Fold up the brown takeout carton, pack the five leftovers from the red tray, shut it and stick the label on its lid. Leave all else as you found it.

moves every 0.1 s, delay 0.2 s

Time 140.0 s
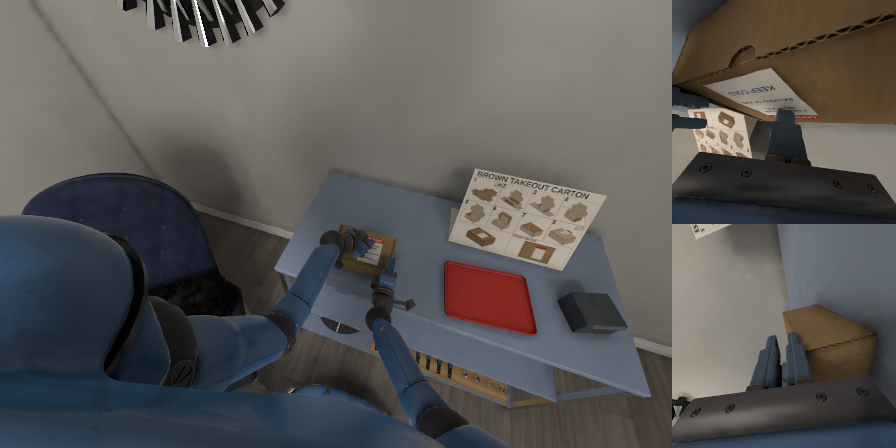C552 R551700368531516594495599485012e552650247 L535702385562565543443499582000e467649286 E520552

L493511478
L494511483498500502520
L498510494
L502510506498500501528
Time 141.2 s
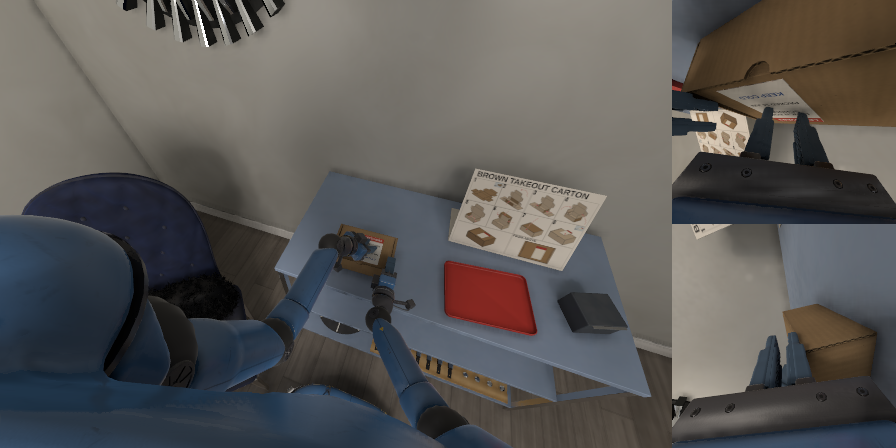C552 R551700368531516594495599485013e552650247 L536702387562565544443499582028e469647291 E520552

L506510518
L505510515
L503510509
hold
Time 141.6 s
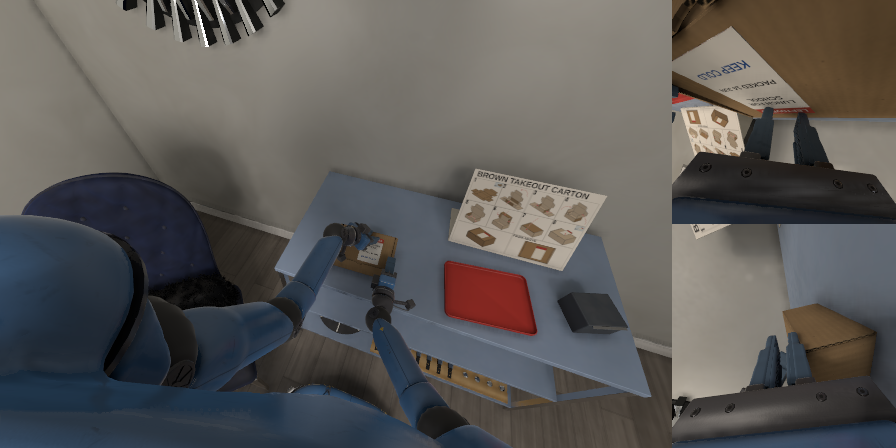C552 R551700368531516594495599485013e552650247 L539702395562565543443499582028e473643300 E520552

hold
hold
R501503501 L497498499
R501499501 L493485499498500502508
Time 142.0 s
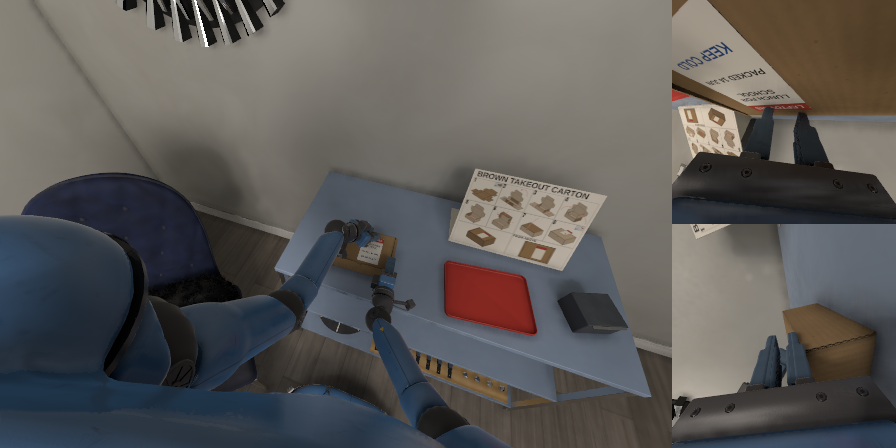C552 R551700368530516594495599485013e552650247 L539702397562565543443500582028e473642301 E520552

R501493500 L483471499
R501487499499500500516 L471468494500500500519
R504485493 L461474489
R509487486500500500530 L454481488500501500510
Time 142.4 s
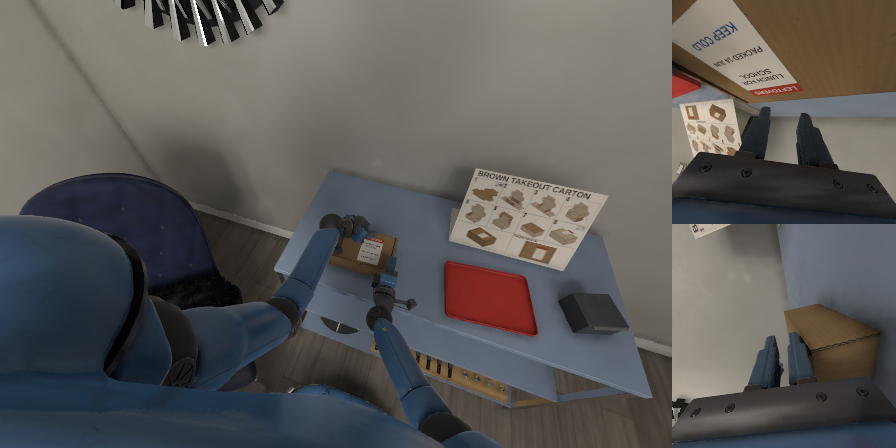C552 R551697366530518594495598483015e552651242 L531691394561567542443500582047e468645294 E520552

R512490483 L452485487
R512493484500500500534 L452487487500500500510
R511495487 L454488489
R509496490500500500509 L458489490500500500503
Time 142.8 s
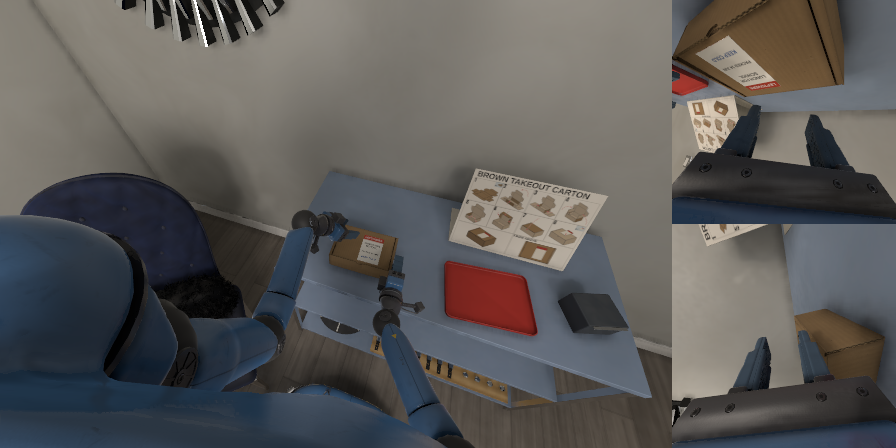C552 R556693360530518594495598483051e556652233 L511684389561567542444500583068e461649286 E520552

R507497492 L470492492
R504498494 L482495495
R502499497 L492498498
L497500499
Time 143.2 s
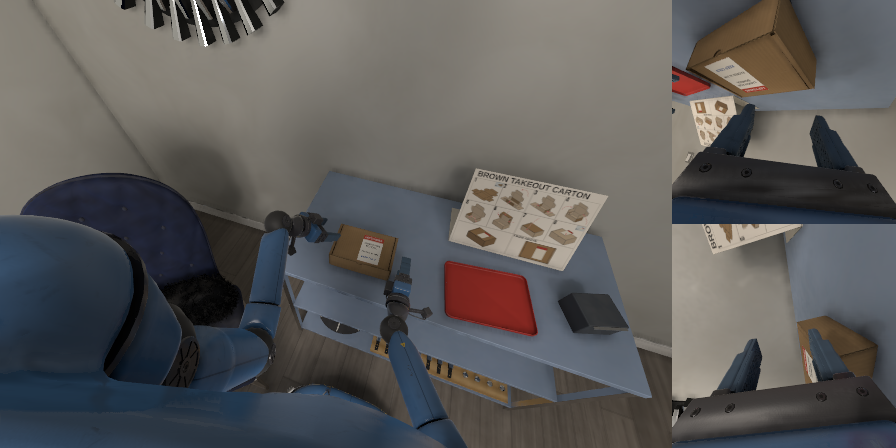C552 R559691356530518594495598483060e557653228 L497680385561567542443500582071e457650281 E520552

hold
hold
hold
L500500500
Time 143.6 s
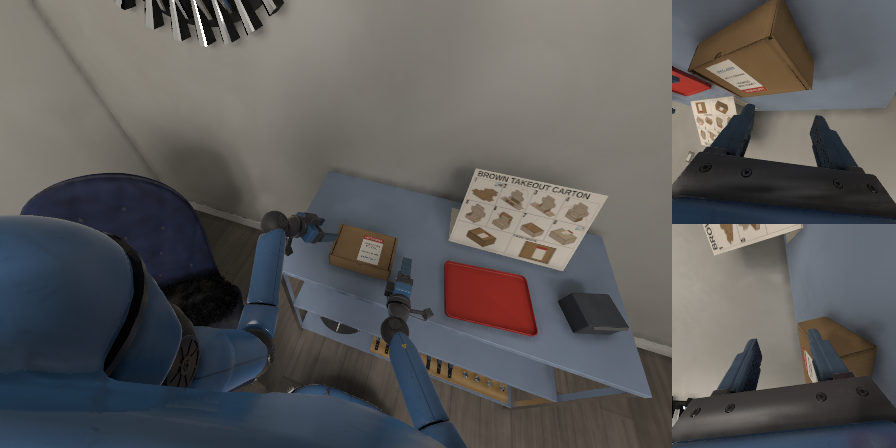C552 R559691356530518594495598483060e557653228 L496680385561567542444500583071e457650281 E520552

hold
hold
hold
hold
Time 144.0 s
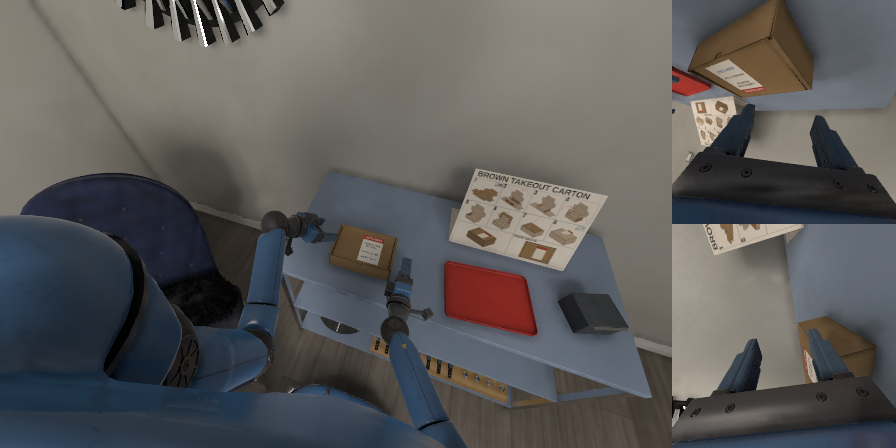C552 R559691356530518594495598483060e557653228 L496680385561567542444500583071e457650281 E520552

hold
hold
hold
hold
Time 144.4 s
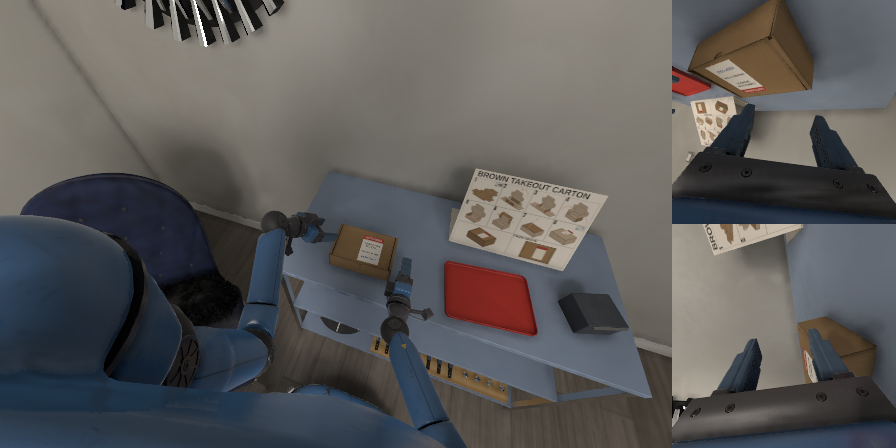C552 R559691356530518594495598483060e557653228 L496680385561567542444500583071e457650281 E520552

done
